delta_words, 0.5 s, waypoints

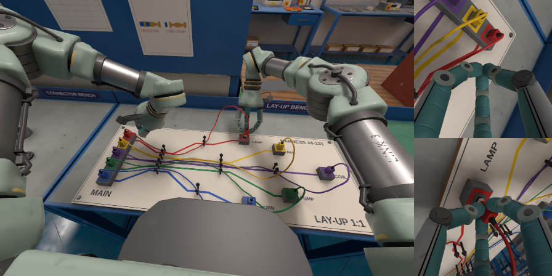R 156 440 431, -3 89 -46, -13 -46 -88, 8, tips 0 -6 144, 13 5 146, -15 6 146. L -236 404 400, -59 77 25, -71 -64 30, 0, tips 0 7 147, 7 -4 147, -6 -5 148. Base. Camera 1336, 0 75 66, 100 0 0

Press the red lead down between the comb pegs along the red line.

R left 2 down 14 near 3 tipaway 0 close 8t500511493i478490487m521490488 Lt500495498i495503497m506504497
